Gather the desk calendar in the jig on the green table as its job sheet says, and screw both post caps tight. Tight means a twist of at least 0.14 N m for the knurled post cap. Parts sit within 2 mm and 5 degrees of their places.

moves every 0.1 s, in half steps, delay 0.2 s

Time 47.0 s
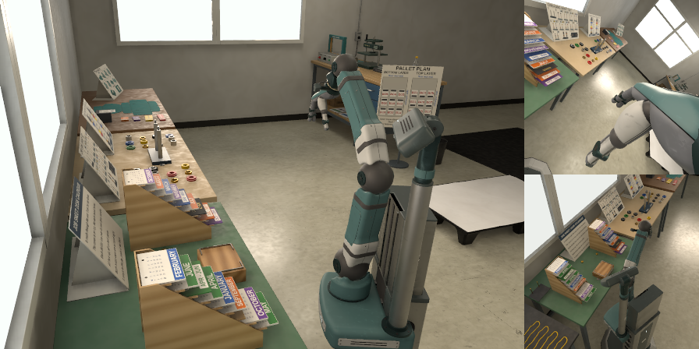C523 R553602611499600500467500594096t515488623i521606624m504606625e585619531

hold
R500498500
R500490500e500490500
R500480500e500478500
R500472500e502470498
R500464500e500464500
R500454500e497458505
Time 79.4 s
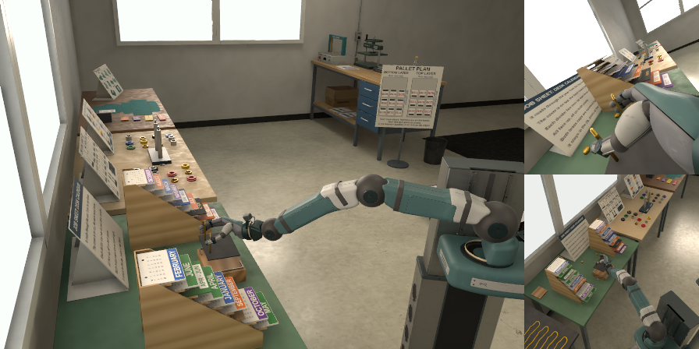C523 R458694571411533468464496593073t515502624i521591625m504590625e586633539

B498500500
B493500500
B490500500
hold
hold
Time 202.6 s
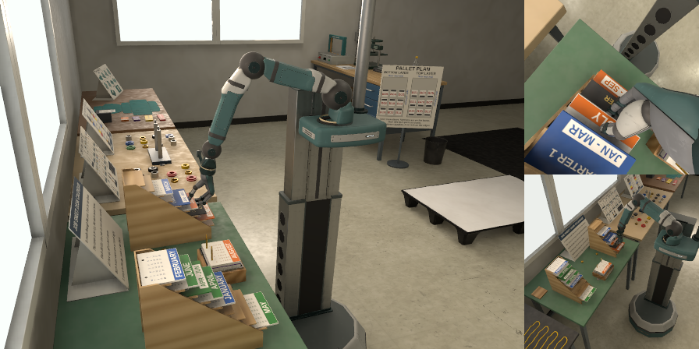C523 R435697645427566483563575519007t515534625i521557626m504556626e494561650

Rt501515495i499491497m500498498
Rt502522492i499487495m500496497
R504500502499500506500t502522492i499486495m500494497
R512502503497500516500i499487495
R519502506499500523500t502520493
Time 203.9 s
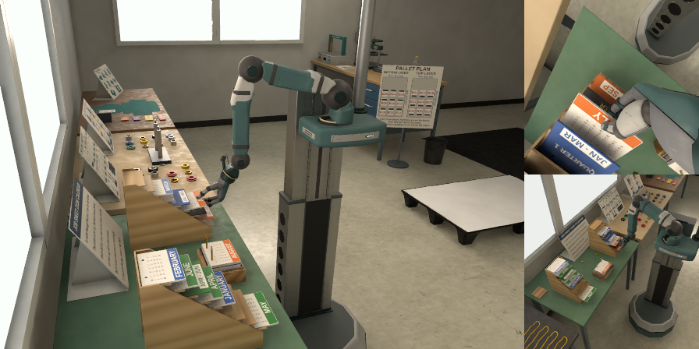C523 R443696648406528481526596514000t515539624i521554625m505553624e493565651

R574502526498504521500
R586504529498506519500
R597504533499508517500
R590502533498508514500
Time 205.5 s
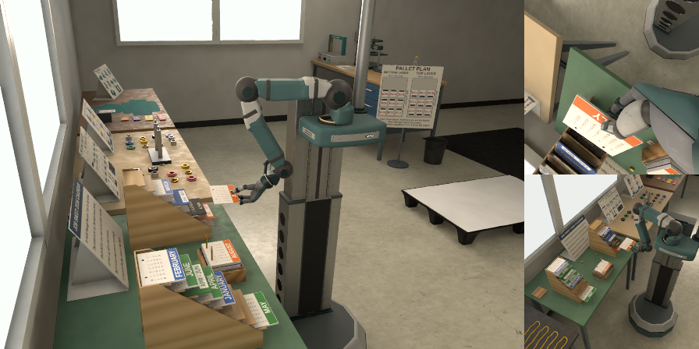C523 R476696660401504489503599511000t515539624i521553625m505553624e489585657

B543500500
B551500500
B558500499
B562500499
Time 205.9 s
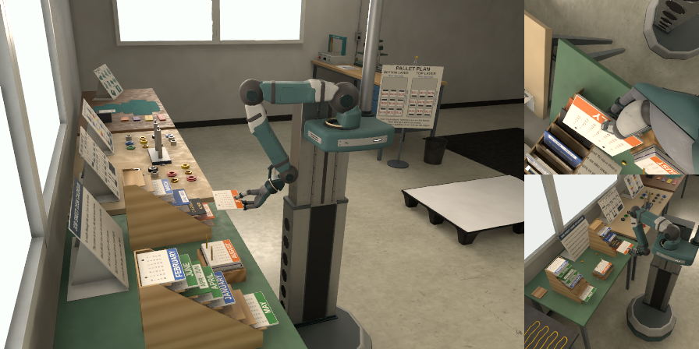C523 R482696644401504489503599511000t515539624i521553625m505553624e494585645

B565500500
B566500500
B564500500
B560500500
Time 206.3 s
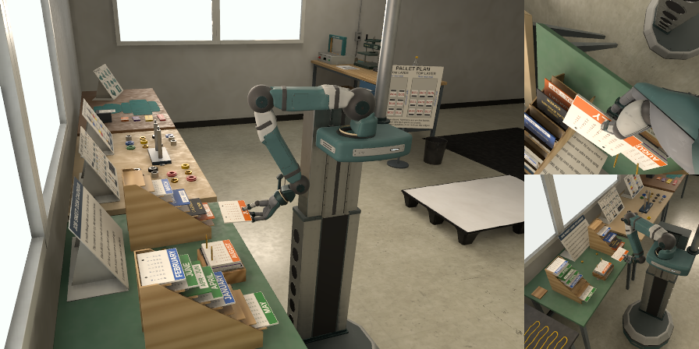C523 R491696619401504490503599511000t515539624i521553625m505553624e503585620

B554500500
B546500499
B537500499
B527500500
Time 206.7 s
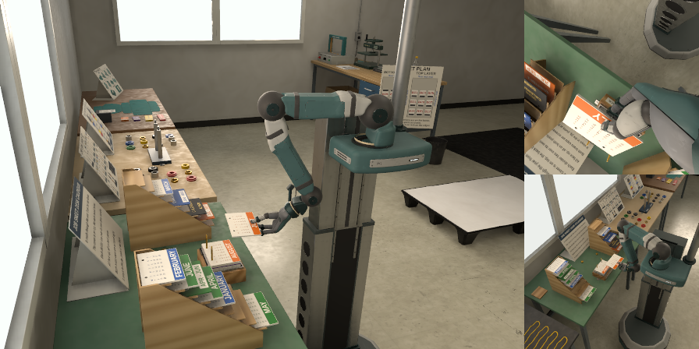C523 R499696595401504490503599511000t515539624i521553625m505553624e512585595

B515500500
hold
hold
hold
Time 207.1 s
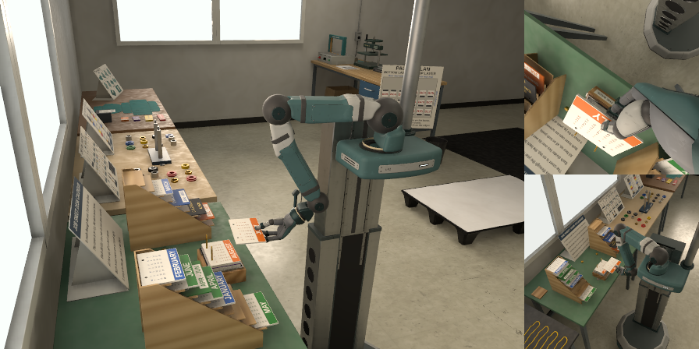C523 R503696585401504490503599512000t515539624i521553625m505553624e516585583

hold
hold
hold
hold
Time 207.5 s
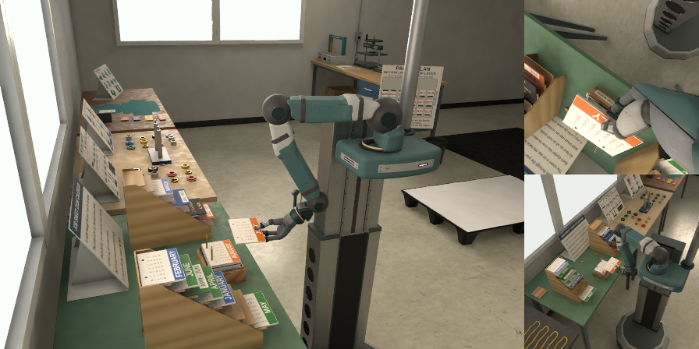C523 R502696586401504490503599511000t515539624i521553625m505553624e516585583

R479494493501498494500
R456486485501496487500
R436480481503494482500
R430480481502492479500
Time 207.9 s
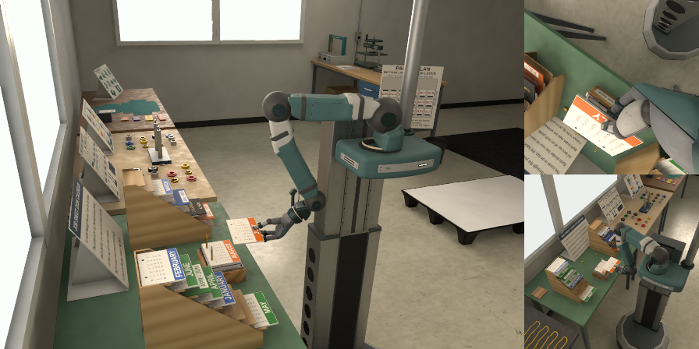C523 R499695585401507489506599512000t515539624i521553625m505553624e516583583

R434484480502494481500
R443492482503494484500
R454500485501496487500
R465504489501498494500
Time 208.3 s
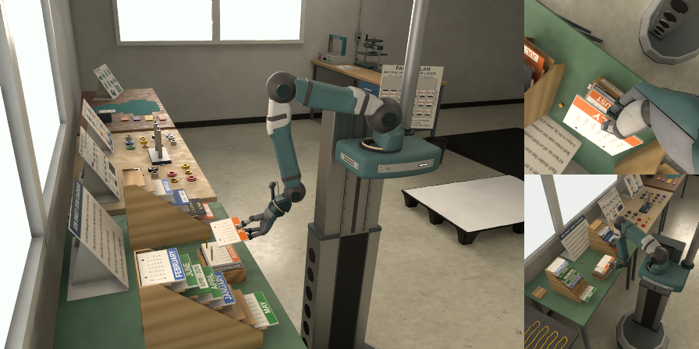C523 R485692581403521484519597514000t515539624i521553625m505553624e518567580

R481504494
R494502498501500498500
hold
R502500501500500500500
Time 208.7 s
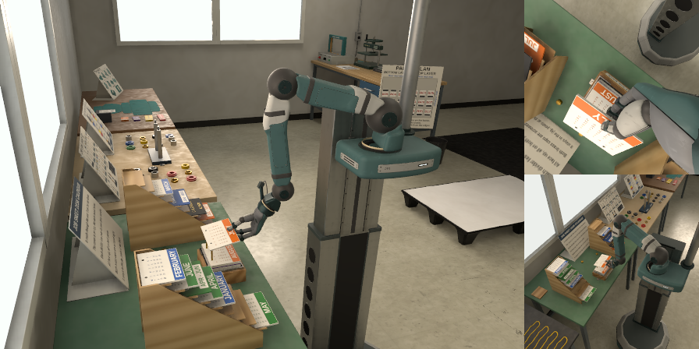C523 R479693579405525483523596515000t515539624i521553625m505553624e519564579

hold
hold
R501506498
R501512498
R501514498
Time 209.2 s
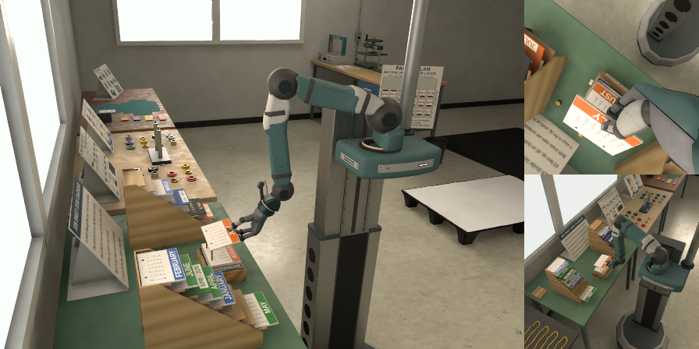C523 R479693579405526483523596515000t515539624i521553625m505553624e519564579

R500516500
R500516500
R500514500
R500508500
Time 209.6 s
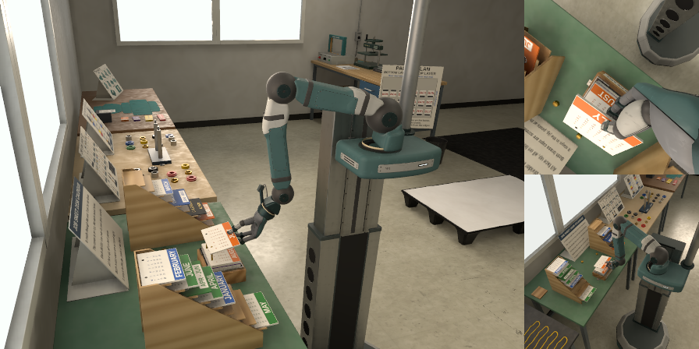C523 R479697578405526483523596515000t515539624i521553625m505553624e518567579

hold
hold
hold
R501504498499500497500t501510497i500495498m500498499
R500508500t501500500i500499500m500499500
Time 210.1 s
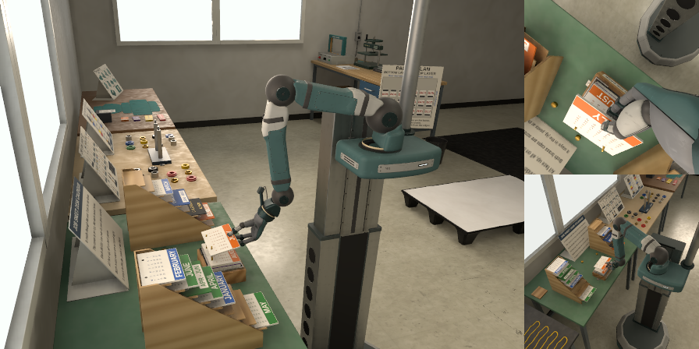C523 R479698578405526483523596515000t515539624i521553625m505553624e518569579

R500510500500500496500t500498500i500502500m500502500
R500510500501500494500t500497500i500504500m500504500
R498508499500500489500t500496500i500505500m500505500
R498508499501500483500t500497500
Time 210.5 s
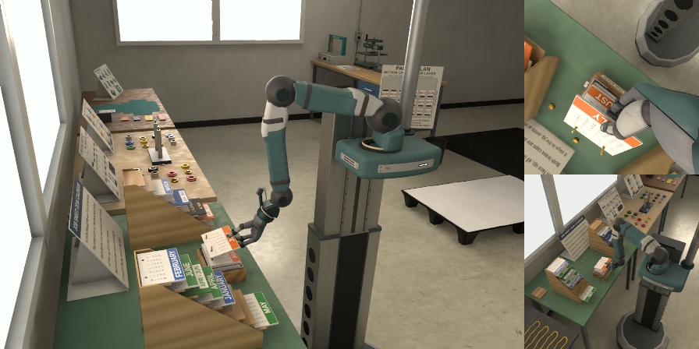C523 R479700578406528483526595515003t515536624i521554625m505554624e518570579

R498508499502500481500
R497510501502500481500
R497510501502500481500
R499508502502500481500
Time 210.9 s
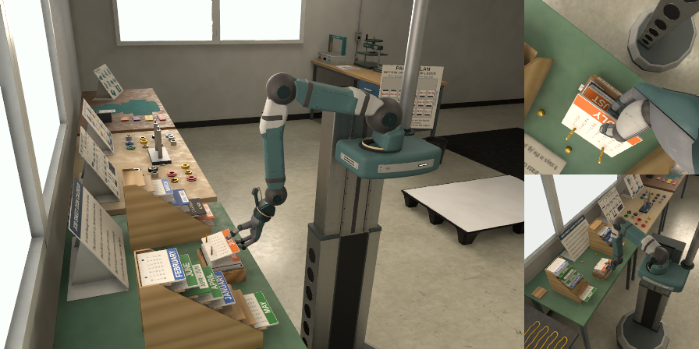C523 R479703578410539484537592516011t515533624i521559625m505559624e518568579

R506508502501500483500
R509508504500502485500
R518508508500502489500
R528504510501502494500
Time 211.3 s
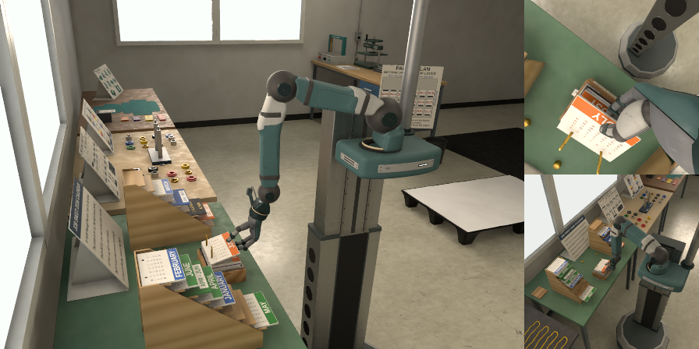C523 R480705579415551484549586516011t515533624i521559625m505559625e519566579

R547490516499506497500
R560474522498508499500
R560462522499508502500i500501500m500501500
R553454519498506504500t500499500i500502500m500502500
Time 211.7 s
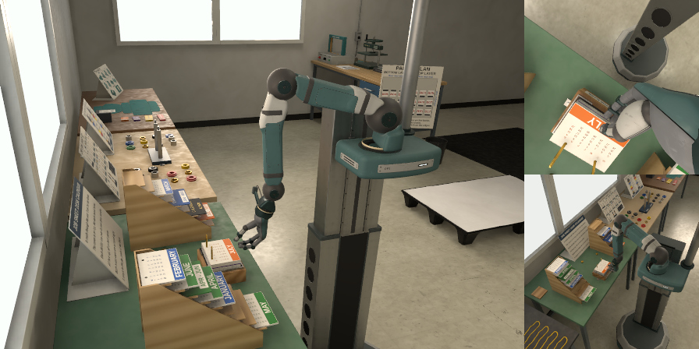C523 R488704582417555487553584514011t515533624i521559625m505559625e519564580

R538462514
R523478508499502502500m500502501
R509492504
R504498502500500500500
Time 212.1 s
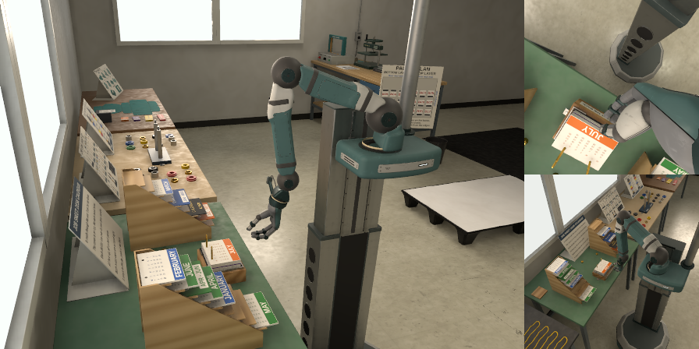C523 R498696585416553490552585512013t515532624i521561625m505561625e522556583

hold
hold
Ri500501500
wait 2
B498500500
B490500500
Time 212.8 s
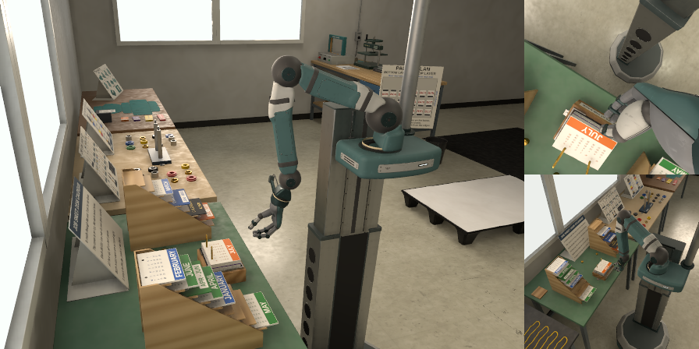C523 R499695586416553490552585512014t515532624i521562625m505562625e522555583

B479500500
B469500500
B460500500
B451500500
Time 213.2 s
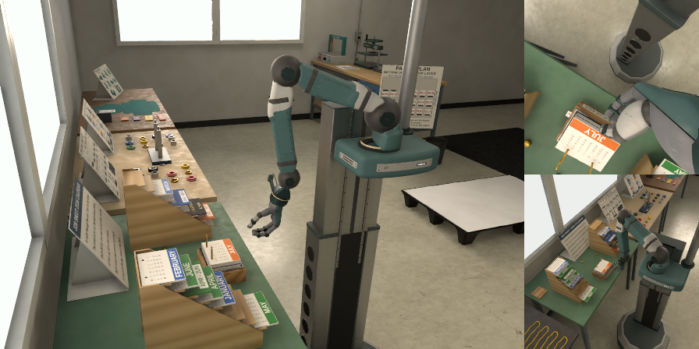C523 R498695589416553490552585512014t515532624i521562625m505562625e521555588

B444500500
B439500501
B435500501
B433500500
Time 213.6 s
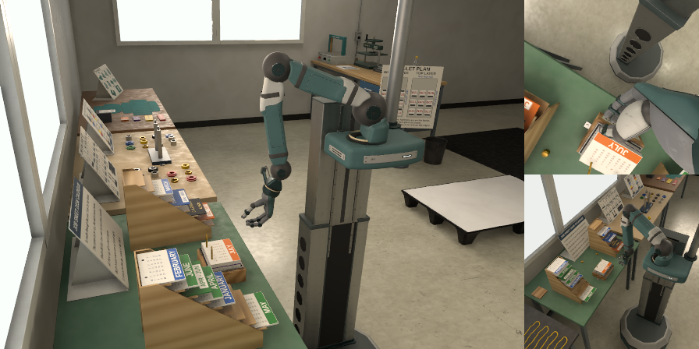C523 R491695609416553490552585512014t515532624i521562625m505562625e514555607

B434500500
B436500500
B440500501
B446500501
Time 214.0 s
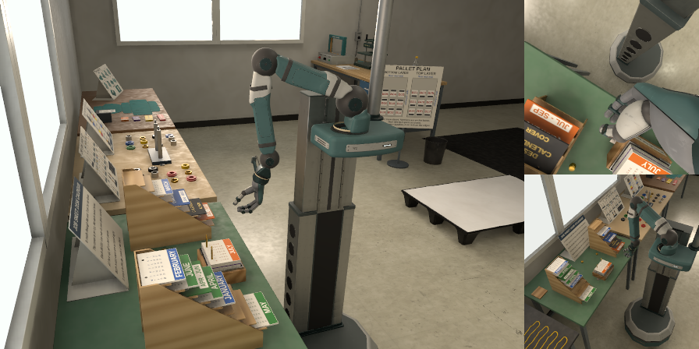C523 R481695636416553490552585512014t515532624i521562625m505562625e504555634

B453500500
B461500500
B470500500
B481500500
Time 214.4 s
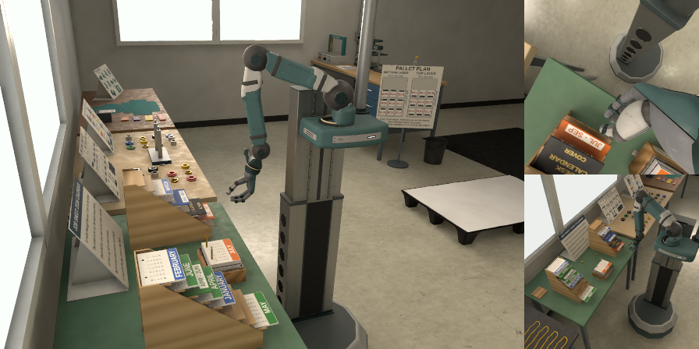C523 R473695659416553490552585512015t515532624i521562625m505562625e496555656

B492500500
hold
hold
hold
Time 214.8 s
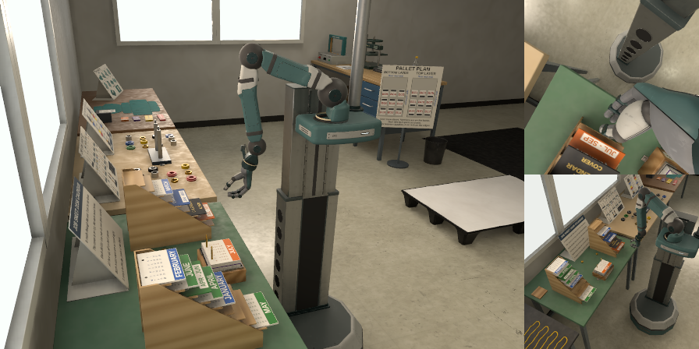C523 R470696668416553490552585512015t515532624i521562625m505562625e493555665

hold
R496520483499494497500
R490538463501490494500
R479548454500488489500
